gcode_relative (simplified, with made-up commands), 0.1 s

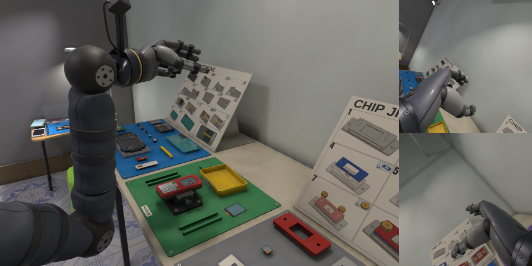R 531 -84 284, 52 85 9, 76 -51 41, 96, tips 15 -12 123, 21 106 124, 4 106 125, -13 107 122, -28 104 102. L 473 512 343, 97 1 -23, -5 -96 -27, 61, tips 15 -10 124, 23 -85 125, 6 -86 125, -10 -40 67, -21 -39 59. Camera 314 -10 406, 28 88 -38, 95 -30 1

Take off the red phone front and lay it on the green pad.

T2 G91 G1 X6.4 Y-2.6 Z-6.8 A2.7 B6.2 C-4.2 S51.5
T2 M100 (thumb) 0.0 -1.2 0.0
T2 M100 (ring) 0.0 0.1 -1.2
